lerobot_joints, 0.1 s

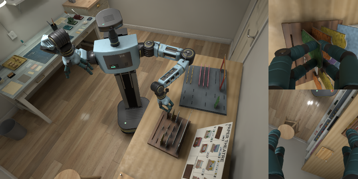R joints -21 147 64 81 -37 115 136, 367 -185 570, 0 0 -100, 0 100 0, 112, tips 19 -66 131, 19 66 131, -19 66 131, -19 -66 131. L joints 86 67 -96 123 -116 91 114, 438 305 155, 20 30 -93, 53 77 36, 0, tips 19 14 131, 19 0 126, -19 1 125, -19 15 132. Torso joints 770. Base. Camera 998 146 1162, -61 -5 -79, 8 99 -13
{"right_j1.pos": -20.9, "right_j2.pos": 146.6, "right_j3.pos": 64.0, "right_j4.pos": 80.8, "right_j5.pos": -37.1, "right_j6.pos": 115.2, "right_j7.pos": 136.2, "right_grip.pos": 100, "right_thumb_x.pos": 18.6, "right_thumb_y.pos": -65.9, "right_thumb_z.pos": 131.2, "right_index_x.pos": 18.6, "right_index_y.pos": 65.7, "right_index_z.pos": 131.2, "right_middle_x.pos": -18.6, "right_middle_y.pos": 65.7, "right_middle_z.pos": 131.2, "right_ring_x.pos": -18.6, "right_ring_y.pos": -65.7, "right_ring_z.pos": 131.2, "left_j1.pos": 85.6, "left_j2.pos": 66.7, "left_j3.pos": -96.2, "left_j4.pos": 123.3, "left_j5.pos": -116.5, "left_j6.pos": 90.8, "left_j7.pos": 113.5, "left_grip.pos": 0, "left_thumb_x.pos": 18.6, "left_thumb_y.pos": 13.7, "left_thumb_z.pos": 130.8, "left_index_x.pos": 18.6, "left_index_y.pos": -0.4, "left_index_z.pos": 126.4, "left_middle_x.pos": -18.6, "left_middle_y.pos": 0.9, "left_middle_z.pos": 125.0, "left_ring_x.pos": -18.6, "left_ring_y.pos": 14.8, "left_ring_z.pos": 131.6, "t1.pos": 770.3, "forward.pos": 0.0, "left.pos": 0.0, "turn_left.pos": 0.0}

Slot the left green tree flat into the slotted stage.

{"right_j1.pos": -20.9, "right_j2.pos": 146.6, "right_j3.pos": 64.0, "right_j4.pos": 80.8, "right_j5.pos": -37.1, "right_j6.pos": 115.2, "right_j7.pos": 136.2, "right_grip.pos": 100, "right_thumb_x.pos": 18.6, "right_thumb_y.pos": -65.8, "right_thumb_z.pos": 131.2, "right_index_x.pos": 18.6, "right_index_y.pos": 65.7, "right_index_z.pos": 131.2, "right_middle_x.pos": -18.6, "right_middle_y.pos": 65.7, "right_middle_z.pos": 131.2, "right_ring_x.pos": -18.6, "right_ring_y.pos": -65.7, "right_ring_z.pos": 131.2, "left_j1.pos": 85.0, "left_j2.pos": 66.6, "left_j3.pos": -96.5, "left_j4.pos": 122.6, "left_j5.pos": -117.2, "left_j6.pos": 90.0, "left_j7.pos": 113.3, "left_grip.pos": 0, "left_thumb_x.pos": 18.6, "left_thumb_y.pos": 8.4, "left_thumb_z.pos": 128.8, "left_index_x.pos": 18.6, "left_index_y.pos": 4.7, "left_index_z.pos": 124.0, "left_middle_x.pos": -18.6, "left_middle_y.pos": 6.5, "left_middle_z.pos": 121.6, "left_ring_x.pos": -18.6, "left_ring_y.pos": 8.8, "left_ring_z.pos": 129.8, "t1.pos": 770.3, "forward.pos": 0.0, "left.pos": 0.0, "turn_left.pos": 0.0}
